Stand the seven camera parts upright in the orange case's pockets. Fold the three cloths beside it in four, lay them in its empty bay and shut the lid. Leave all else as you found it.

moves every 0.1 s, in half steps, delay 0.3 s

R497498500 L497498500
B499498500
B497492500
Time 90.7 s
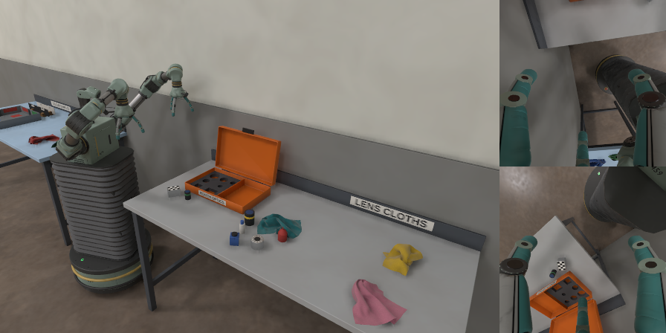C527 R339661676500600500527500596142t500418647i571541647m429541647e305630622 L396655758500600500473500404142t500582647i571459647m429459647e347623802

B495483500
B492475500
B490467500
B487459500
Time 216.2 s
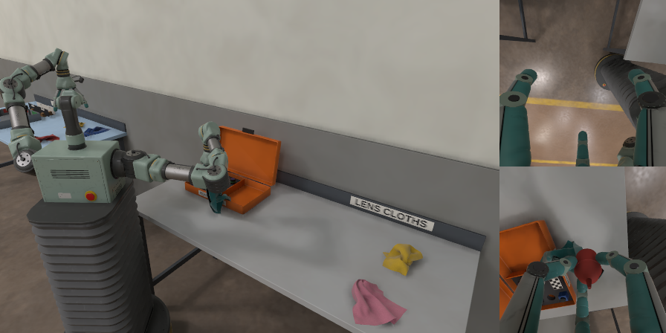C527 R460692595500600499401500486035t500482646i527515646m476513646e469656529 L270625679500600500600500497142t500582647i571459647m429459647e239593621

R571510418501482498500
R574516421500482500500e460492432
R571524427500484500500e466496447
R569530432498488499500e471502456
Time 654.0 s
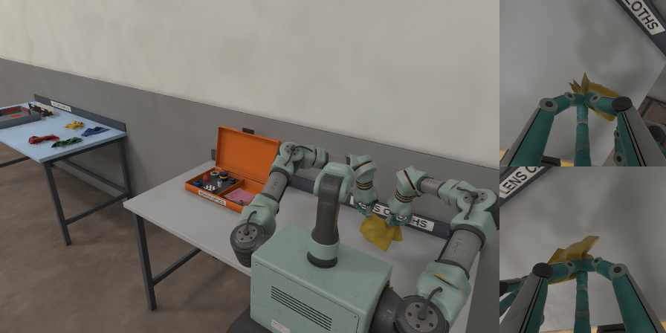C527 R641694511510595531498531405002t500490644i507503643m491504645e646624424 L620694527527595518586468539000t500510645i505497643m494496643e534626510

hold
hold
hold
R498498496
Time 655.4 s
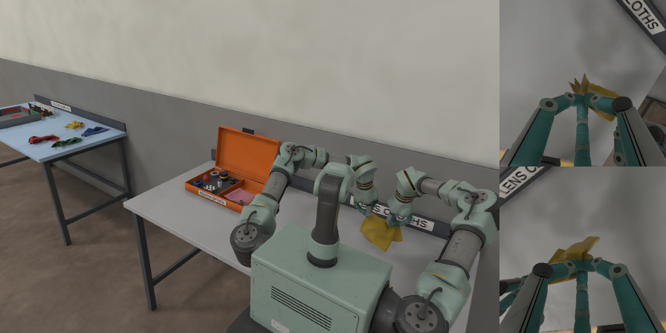C527 R641694511510595531498531405002t500490644i507503643m491504645e646624424 L620694527527595518586468539000t500510645i505497643m494496643e534626511

B500534500
B500539500
B500544501
B501548501
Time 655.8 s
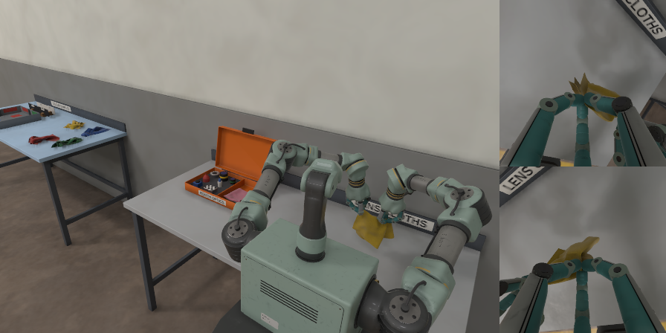C527 R632694518510595531498531405002t500490644i507503643m491504645e636624432 L611694534527595518586468539000t500510645i505497643m494496643e523626519

B501552500
B500556500
B500560500
B500563501
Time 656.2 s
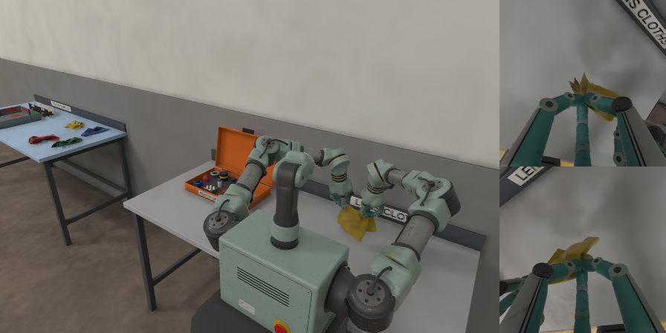C527 R617694530510594531498531405002t500490644i507503643m491504645e620624445 L596694546527595518586468539000t500510645i505497643m494496643e508626532

B500566501
B500568500
B501569500
B501570500
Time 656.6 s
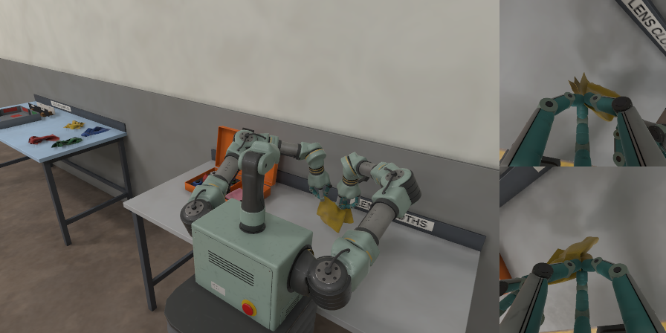C527 R597694546510595531498531405002t500490644i507503643m491504645e599624461 L575694563527595518586468539000t500510645i505497643m494496643e487626548

B501571501
B500572500
B500572500
B500571500
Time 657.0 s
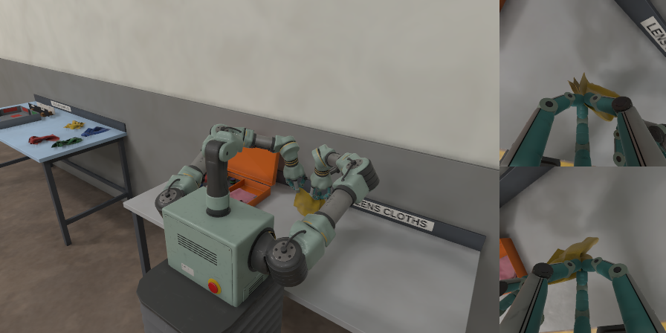C527 R574694565510595531498531405002t500490644i507503643m491504645e576624480 L552694581527595518586468539000t500510645i505497643m494496643e463626567

B500569501
B500568501
B501566501
B501563500
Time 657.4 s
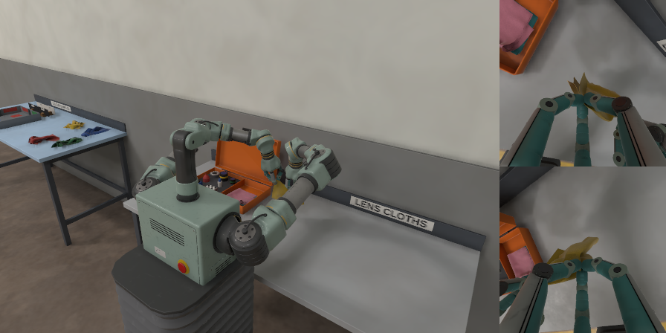C527 R549694584510595531498531405002t500490644i507503643m491504645e552624499 L528694600527595518586468540000t500510645i505497643m494496643e439626585

B500560500
B500557500
B500553500
B500549500
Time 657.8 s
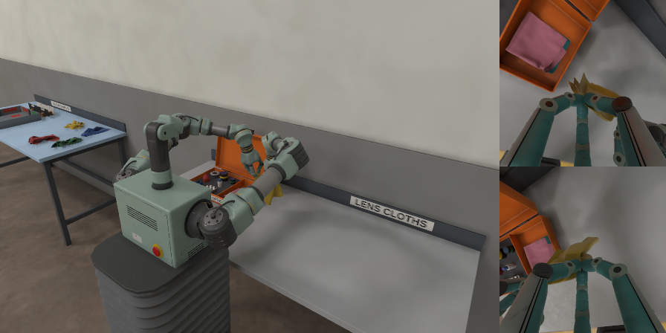C527 R527694601510595531498531405002t500490644i507503643m491504645e531624516 L506694618527595518586468540000t500510645i505497643m494496643e418626602

B500545501
B501540501
B501534500
B500529500
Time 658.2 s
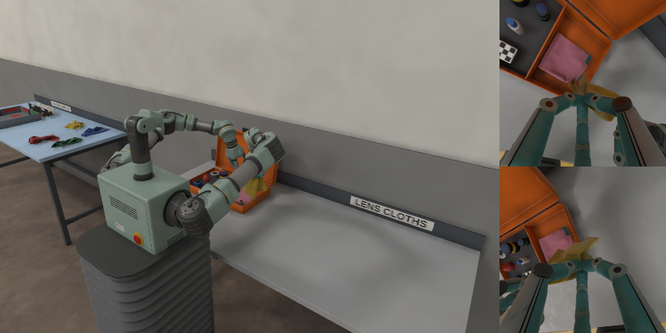C527 R510694615510595531499531405002t500490644i507503643m491504645e514624529 L488694631527595518586468540000t500510645i505497643m494496643e401626615

B500524500
B500518500
B500512500
B500507500
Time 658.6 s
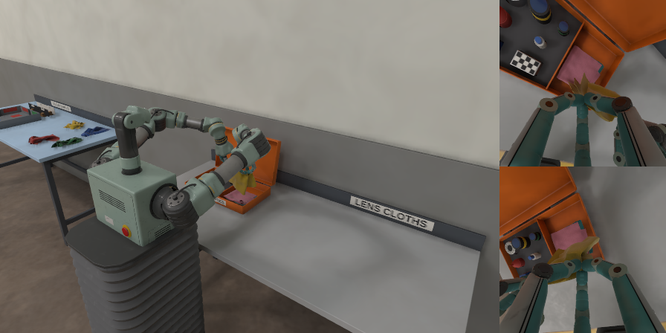C527 R499694624510595531499531405002t500490644i507503643m491504645e504624537 L477694641527595518586468540000t500510645i505497643m494496643e391626623

hold
hold
hold
hold
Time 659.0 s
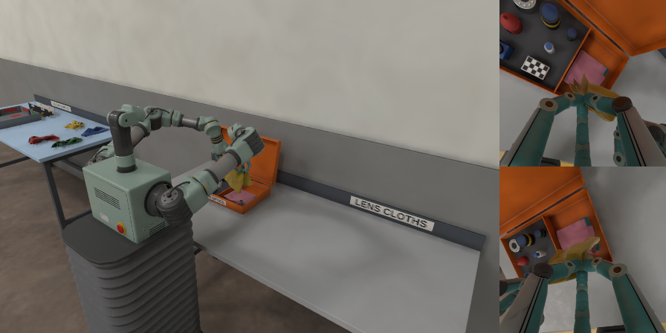C527 R495694626510595531499531405002t500490644i507503643m491504645e501624539 L473694643527595518586468540000t500510645i505497643m494496643e388626625

hold
hold
hold
hold
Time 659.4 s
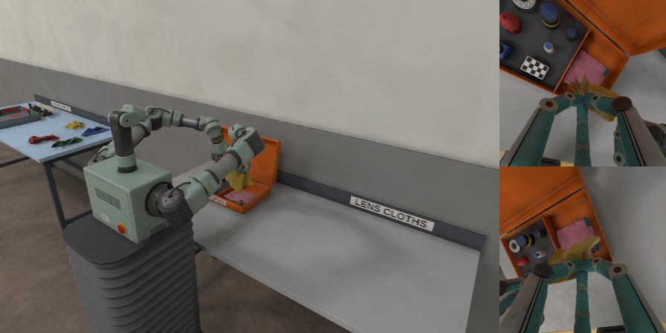C527 R496694626510595531498531405002t500490644i507503643m491504645e501624539 L474694643527595518586468540000t500510645i505497643m494496643e388626626

hold
R505500504501500498500 L505500504501500498500
R513504513505498497500 L511504512505498497500
R527510527509496492500 L524510524511496493500
R542516541514496488500 L537516537516496490500
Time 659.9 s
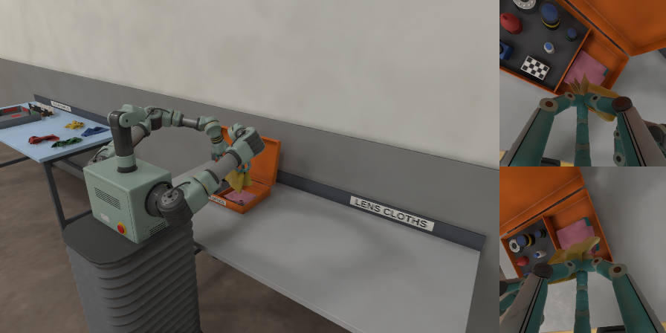C527 R495694626510595531499531405002t500490644i507503643m491504645e501624539 L474694643527595518586468540000t500510645i505497643m494496643e388626626

R551520551518494487500 L548520549518494487500
R556522558520494485500 L552522554520494485500
R557524561521494483500 L553524555520492485500
R553526558521494483500 L550526553521494486500
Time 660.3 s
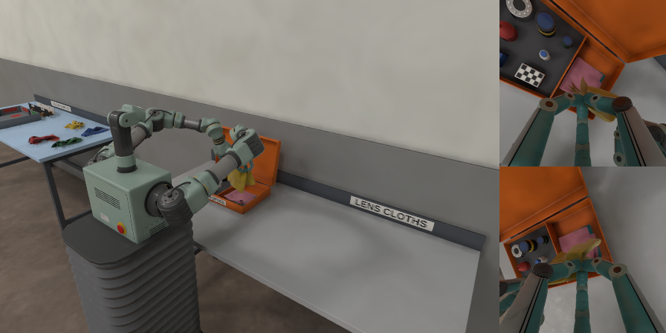C527 R501696632514592537502537407003t500490644i507503643m491504645e501628541 L479696649531592525584462539000t500510645i505497643m494496643e392629625

R545530549518494487500 L542530544518494487500
R535530536516496490500 L532532533516496490500
R526534526512496492500 L523534523512496492500
R516538518509498495500 L513538516509496495500
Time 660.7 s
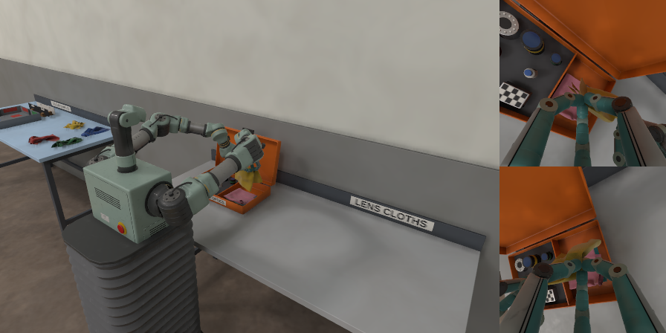C527 R510701642520586547508546412003t500490644i507503643m491504645e500635545 L487701658536587535579452538000t500510645i505497643m494496643e398635624

R510542510507498495500 L507540508507496495500
R503544502505498497500 L502542501505498497500
R496540492 L493540492
R488538483500498500500 L487538484500500500500
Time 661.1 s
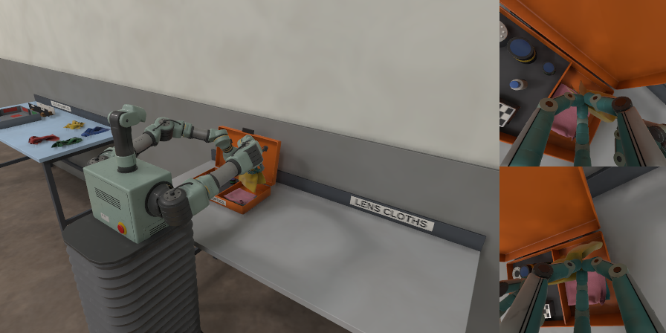C527 R514707646522583552512550414003t500490644i507503643m491504645e500641547 L491707661538583540576447537000t500510645i505497643m494496643e400640623

R482532475496500502500 L480534477498500503500
R477532471495500503500 L477532471495498503500
R475530470495500503500 L475530470495498503500
R477530468495500503500 L475530470495498503500
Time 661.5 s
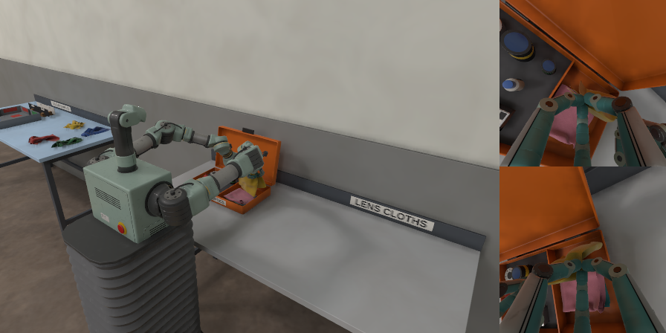C527 R513713645522583552513551415003t500490644i507503643m491504645e501644546 L490713660538583541576446537000t500510645i505497643m494496643e400643624

R478530470493500502500 L477530471495500503500
R478530470492500504500 L477530471493500505500
R477530471492500504500 L477530471493500505500
R477530471493500505500 L477530471493500505500
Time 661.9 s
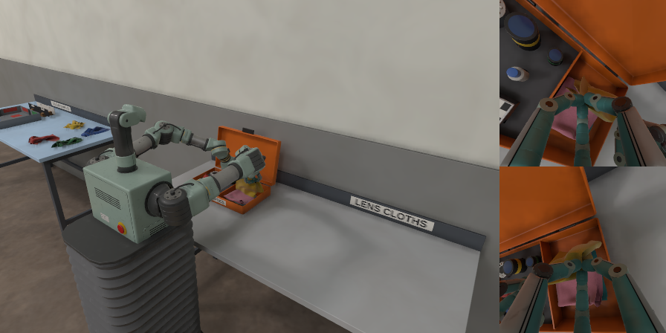C527 R509718641520584550512548413003t500490644i507503643m491504645e503645545 L486718656537585539577449539000t500510645i505497643m494496643e398644625

R477530471493500505500 L478530473493500505500
R477528471493500505500 L478528473493500505500
R478528473 L478528473493500505500
R478526473495500503500 L478526473493500505500
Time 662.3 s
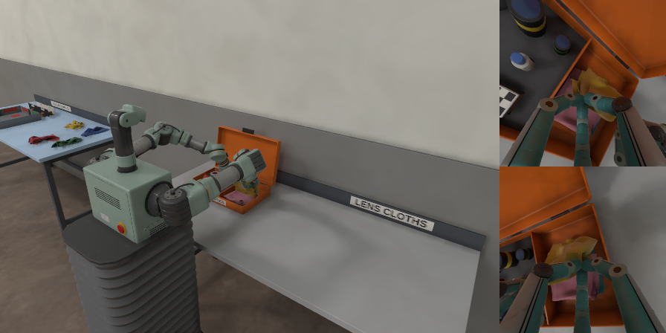C527 R506723637518587546511545411003t500490644i507503643m491504645e504646544 L483723652534587536578452540000t500510645i505497643m494496643e397645626

R481524472495500503500 L479524475
R482520475493500502500 L480520477495500503500
R483518476 L480520477
R482518478496500502500 L483518476496500502500
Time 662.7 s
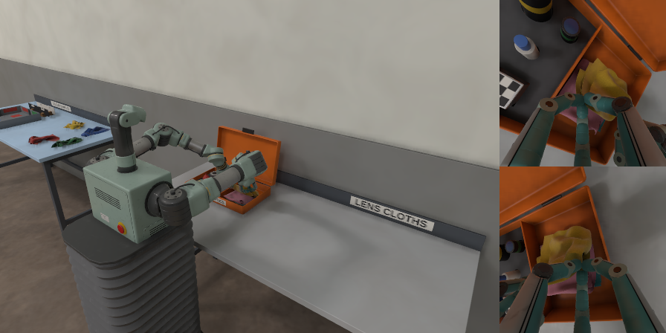C527 R503728633516588544510543410003t500490644i507503643m491504645e505647543 L480728648532589533579456542000t500510645i505497643m494496643e396647627

R480518477496500502500 L482518475496500502500
R482518475495500503500 L482516478496500505500
R483516476 L482514478
R485512480496500502500 L485512480498500503500
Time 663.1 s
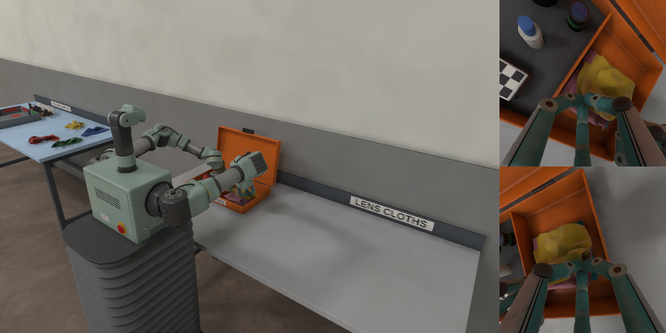C527 R500731629516590541509540409003t500489644i507503643m491504645e505647543 L477731644531590531580458543000t500510645i505497643m494496643e395648628

R488508486 L490508487
hold
R497500495 L495500496
hold
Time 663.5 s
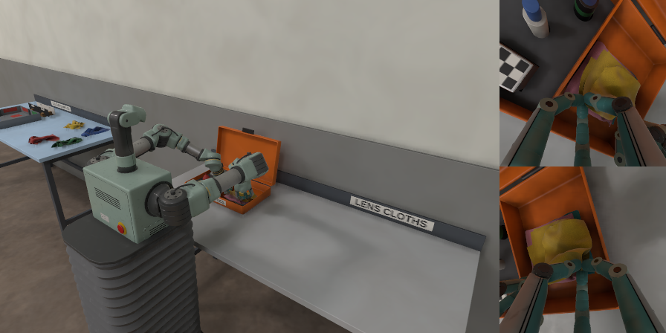C527 R498734627515591539509538408003t500489644i507503643m491504645e506648542 L475734642529591530581460544000t500510645i505497643m494496643e394649628

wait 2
L500498497
R501496496 L502500494
R503496493 L506504492
R505498491 L506508489
R504498488 L506510489
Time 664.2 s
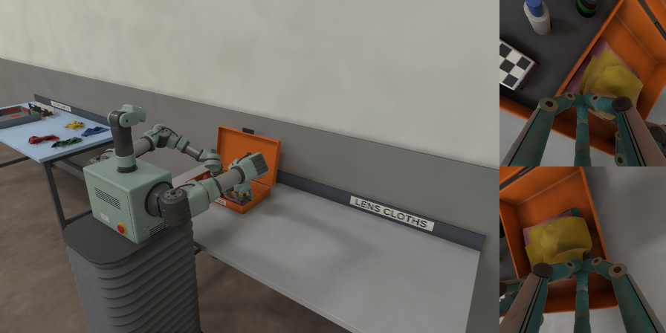C527 R498734626514591539509538408003t500489644i507503643m491504645e506648542 L475734641529591529581460544000t500510645i505497643m494496643e394649628

R502498488 L500512490
R497496488 L497510490
R493496489 L495506491
R493496489 L493502489
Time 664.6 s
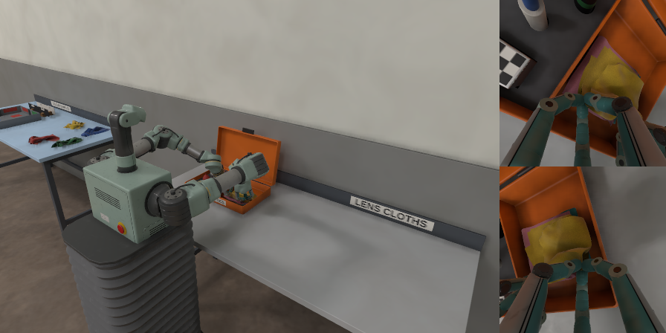C527 R499734625514591539509538408003t500489644i507503643m491504645e507648541 L476736640529591529581460544000t500510645i505497643m494496643e395650627

R493498489
L494498495
R495496493t500508496i489495494m513494492 L495496496t500491496i491505495m509506495
Rt500499500i500502500m502500499 L497494498t500501500i503498501m498500501
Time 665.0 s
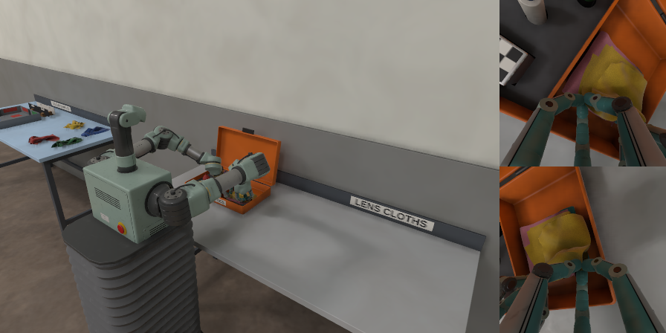C527 R498734624514591539509538408003t500489644i507503643m491504645e507647541 L475737639529591529581460544000t500510645i505497643m494496643e395651628

R497492498t500493502i508506503m494505502 L497492498t500507501i510494503m491496503
R497492498t500492502i509507503m493505502 L497492498t500507501i511494503m491495503e505494497
R497490495t500490502i512508503m489507502e495496506 L497492495t500510502i511493503m489494503
R497490495t500494501i507504502m494504501 L497492495t500506501m493496501
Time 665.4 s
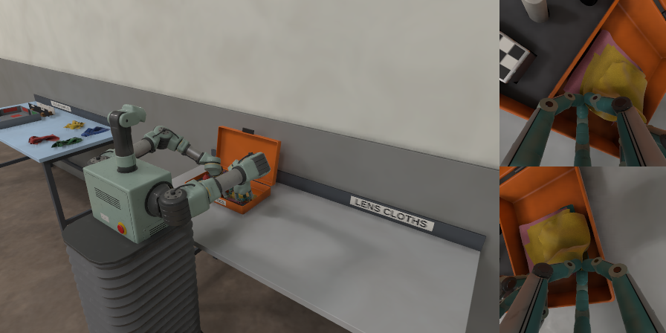C527 R498734623514591539509538408004t500489645i508503644m491504645e507647540 L475737639529591529581460544001t500511645i506497644m493496644e395651628

Rt500497500i503502500m497502500 L497490495m496498500
R495492496 L495490496
R494494495 L495490496
R495492493 L495490496
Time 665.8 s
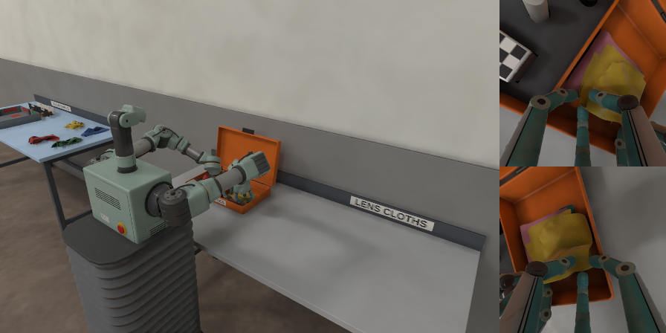C527 R498733623515591539509538408026t500479647i518511647m482510647e507646540 L475737638529591529581460544023t500520647i517490647m483490647e395649627

R497490495 L497488495
R498488496 L497486495
R497486495 L497484495
R497484495 L497482495
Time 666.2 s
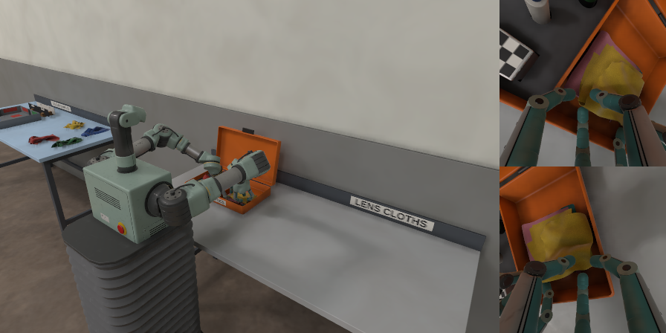C527 R497732622514591539509538408026t500479647i518511646m482511647e507645540 L474735638529591529581460544026t500521647i518489647m482490646e395648628

R495476493 L497474495
R495468493t500496500i504502500m496502500 L495466493t500504500i504498500m496498500
R495460491t500488500i510506500m489506500 L491460495t500512500i510494500m490494500
R496458489500502500500t500489500 L488458496499502502500
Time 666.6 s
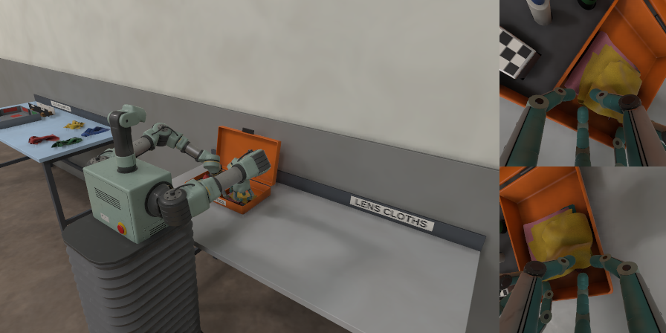C527 R497731622514591539509538408026t500479647i518511646m482511647e508643539 L474733638529591529581460544026t500521647i518489647m482490646e394646628

R497460488496506502500m493504500 L482456501496504505500
R497464488492510504500 L478456505494508508500
R500464484487514507500 L473456512493510512500
R501460483485518509500i501500500 L469456516492512514500
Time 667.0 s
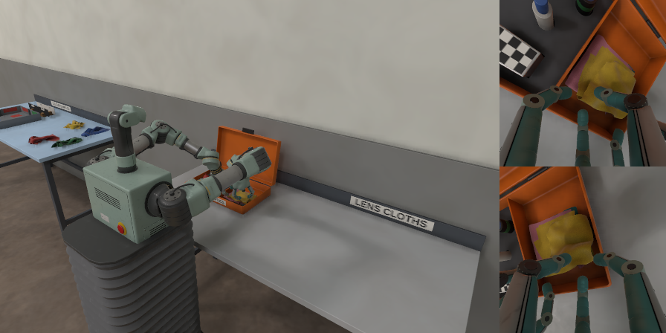C527 R496725621515591539508538408046t500468647i526516646m473515647e508639538 L473728637529591529581460543046t500532647i526484647m474485646e392642628

R502460478484518510500 L468456518492512514500
R502460478485518509500 L468458518492512514500
R502464481487516507500 L469460516492512514500
R500470484488514506500 L472464513493510512500
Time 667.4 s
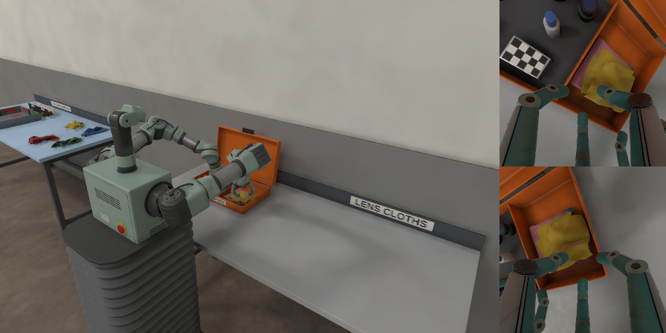C527 R497720619514594532500532405050t500467647i528517646m472516647e507635538 L469721639525594524585467540049t500533647i528483647m472484646e389637629

R500478487491510505500 L477470510494508511500
R499484492493508502500 L484478508
R499490494 L490486503
L494492501499502502500
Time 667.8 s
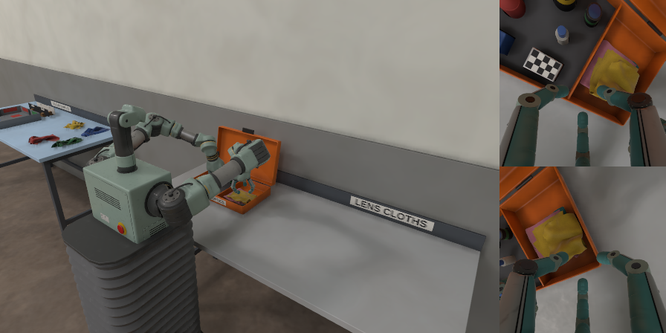C527 R497715616513596524491525404050t500467647i529516646m472516647e506632538 L464716642520596519590475536050t500533647i528483647m472484646e386634629

hold
hold
hold
hold
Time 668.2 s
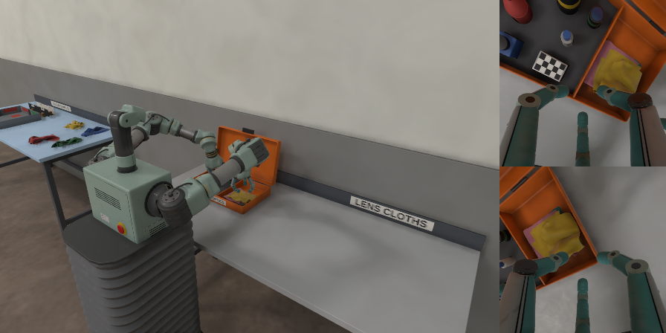C527 R497714615512597521488523403050t500467647i529516646m472516647e505631538 L463714643518597517591477535050t500533647i528483647m472484646e385633629

R500500503502500501500t500501500i499499500m502499500 L498496499
R502504514506502502500t500505499i493496498m507496498
R505512532512504502500t500503500i497499500m503498500 L498494503503502500500
R508520550520506501500t500504499i495497499m505497498 L497492507
R513530574527508501500t500510497i489494496m512493496 L494490511504504498500
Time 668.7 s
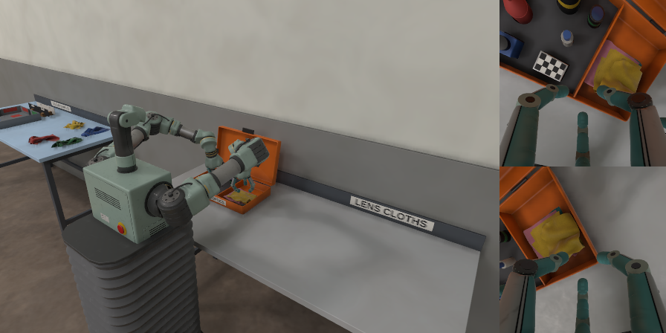C527 R497714616512597522488523403049t500467647i528516646m472516647e505631538 L463714643518597517591477535050t500533647i528483647m472484646e385633629

R514538591533510501500t500501500i499499500m502499500 L494488513505504497500
R515542599537510502500t500505499i493496498m507496498 L493488515508506496500
R515542599537510502500t500496502i506503503m493504503 L492486519508508496500
R515540584533508501500 L491484524510508497500
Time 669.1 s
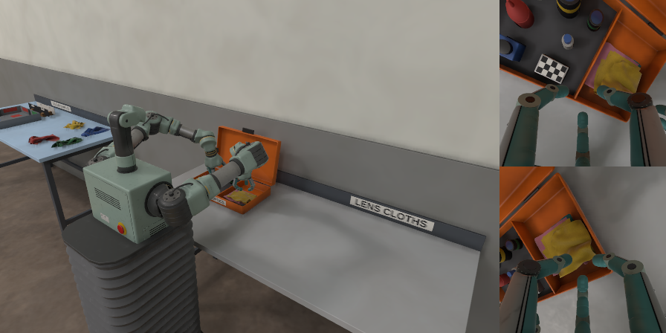C527 R499718627512594533484535408028t500476644i519511644m483510644e505639542 L462713644519597518591476533050t500533647i528483647m472484646e384633629

R513536567526506500500 L492482527510508497500
R510532549517504501500 L490482525511508496500
R508530537 L491482524511508496500
R508530529 L493484522508508496500
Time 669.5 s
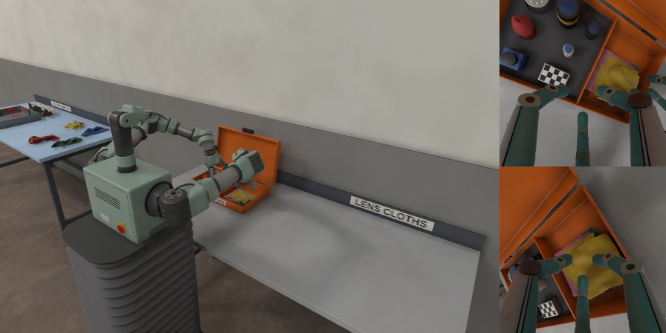C527 R502725642513587548479549416038t500473646i524513646m477513647e502650547 L461711648521595522592473528050t500533647i528483647m472484646e382631630

R508532525 L492486519507508498500
R507534523 L493488515507506498500
R507534521 L496490512
R505530517 L498492506504502498500
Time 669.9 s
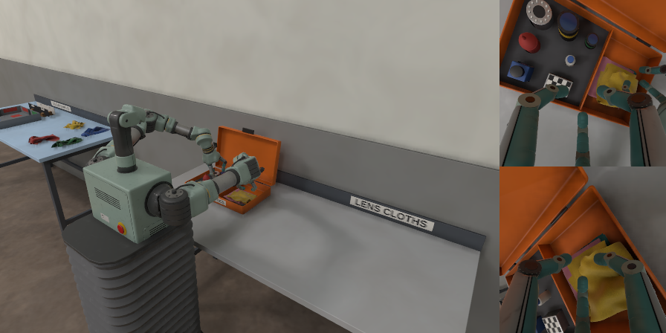C527 R503730648513585551478553418040t500472646i524514647m476514647e498657550 L460709652524594525593470523050t500533647i528483647m472484646e379631630

R506522512 L498494503
R502514507 L499494502501502498500
R502506501 L498496499
L500496497
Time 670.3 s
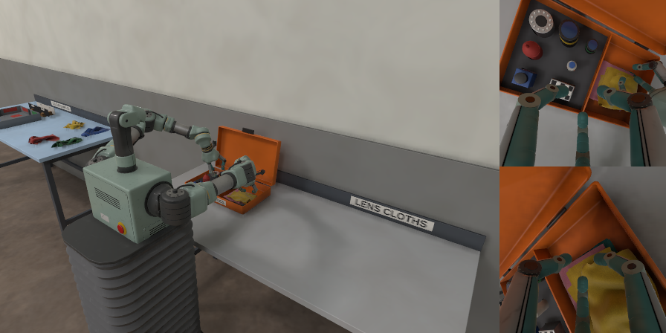C527 R504736651513585551478553418040t500472646i524514647m476514647e493663553 L460708654525593527593469520050t500533647i528483647m472484646e378630631

hold
hold
hold
hold
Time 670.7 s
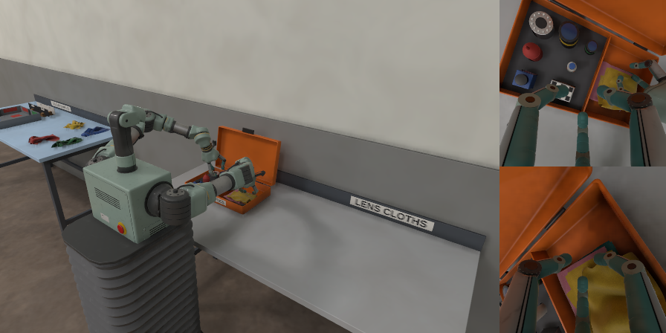C527 R505737652514585551478553418040t500472646i524514647m476514647e492665554 L460708655526593527593468520050t500533647i528483647m472484646e377630631

R498496493
R499494492
R499494492
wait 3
R498500496
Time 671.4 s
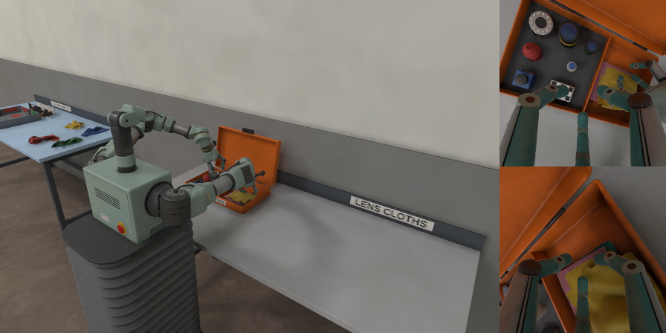C527 R505737652514585551478553418040t500472646i524514647m476514647e492665554 L459708655526593527593468520050t500533647i528483647m472484646e377630631

R498506496
R497510495
R497512495
R498510493
R499510494
